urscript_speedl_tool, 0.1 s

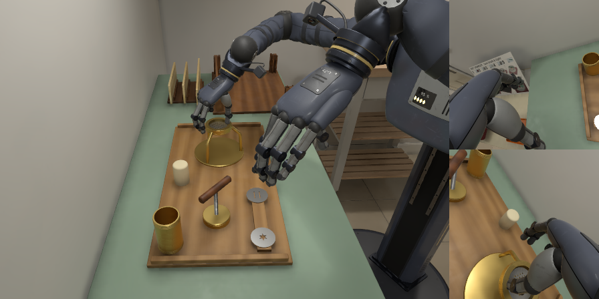R -34 480 799, -1 100 -1, -85 -2 -52, 71, tips 15 4 124, 24 89 126, 6 90 126, -10 40 66, -21 39 60. L 97 281 377, 0 100 0, 86 0 51, 96, tips 15 12 123, 21 -106 124, 4 -106 125, -13 -107 122, -28 -104 102. Base. Camera 622, -1 58 81, 100 1 0

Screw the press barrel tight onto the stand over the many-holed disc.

speedl(in_tool([0.168, 0.202, -0.002, 0.01, 0.01, -0.32]), a=5) # right
rq_move(67) # right
set_thumb([0.000, 0.000, 0.000]) # right
set_index([0.000, 0.000, 0.000]) # right
set_middle([0.000, 0.000, 0.000]) # right
set_ring([0.000, 0.000, 0.000]) # right
set_little([0.000, 0.000, 0.000]) # right
speedl(in_tool([0.000, 0.000, 0.000, 0.00, 0.00, 0.00]), a=5) # left
rq_move(0) # left
set_thumb([0.000, 0.000, 0.000]) # left
set_index([0.000, 0.000, 0.000]) # left
set_middle([0.000, 0.000, 0.000]) # left
set_ring([0.000, 0.000, 0.000]) # left
set_little([0.000, 0.000, 0.000]) # left
set_base([0.000, 0.000, 0.00])
